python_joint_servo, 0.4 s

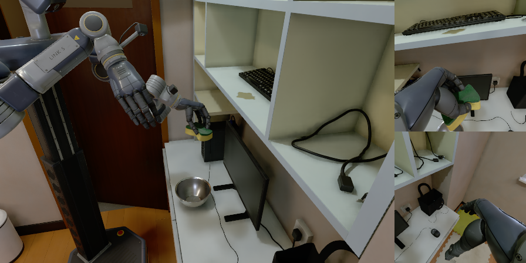R joints 15 102 -61 81 58 -105 94, 567 -30 705, 17 32 -93, 85 -52 -2, 96, tips 15 -12 123, 21 106 124, 4 106 125, -13 107 122, -28 104 102. L joints 31 47 -52 107 -7 -105 90, 568 237 526, 50 -11 -86, -44 -89 -14, 32, tips 18 -18 125, 21 -65 126, 4 -65 126, -13 -64 122, -28 -61 110. Torso joints 835. Camera 994 -445 974, -48 72 -50, 83 55 0
right.servo_j([0.258, 1.782, -1.062, 1.416, 1.008, -1.832, 1.644])
right.gripper.move(0.096)
right.move_thumb(0.015, -0.012, 0.123)
right.move_index(0.021, 0.106, 0.124)
right.move_middle(0.004, 0.106, 0.125)
right.move_ring(-0.013, 0.107, 0.122)
right.move_little(-0.028, 0.104, 0.102)
left.servo_j([0.541, 0.820, -0.901, 1.870, -0.116, -1.838, 1.564])
left.gripper.move(0.032)
left.move_thumb(0.018, -0.018, 0.125)
left.move_index(0.021, -0.065, 0.126)
left.move_middle(0.004, -0.065, 0.126)
left.move_ring(-0.013, -0.064, 0.122)
left.move_little(-0.028, -0.061, 0.110)
torso.move(0.835)

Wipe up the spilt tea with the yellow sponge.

left.servo_j([0.475, 0.942, -0.764, 1.883, -0.095, -2.000, 1.498])
left.gripper.move(0.017)
left.move_thumb(0.015, -0.026, 0.124)
left.move_index(0.021, -0.062, 0.125)
left.move_middle(0.004, -0.062, 0.125)
left.move_ring(-0.013, -0.062, 0.122)
left.move_little(-0.027, -0.060, 0.109)
